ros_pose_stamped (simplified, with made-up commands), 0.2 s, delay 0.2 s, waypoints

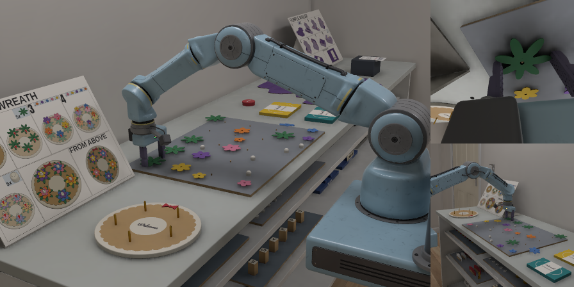R 728 22 23, 0 1 -100, -3 -100 -1, 65. Base. Camera -146 1094 563, 49 -81 -34, -86 -51 -3
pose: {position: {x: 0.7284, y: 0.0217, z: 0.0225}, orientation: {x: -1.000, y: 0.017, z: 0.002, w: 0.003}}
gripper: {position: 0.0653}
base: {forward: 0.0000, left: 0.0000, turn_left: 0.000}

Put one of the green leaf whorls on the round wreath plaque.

pose: {position: {x: 0.7173, y: 0.0329, z: 0.0745}, orientation: {x: -1.000, y: 0.017, z: 0.002, w: 0.003}}
gripper: {position: 0.0559}
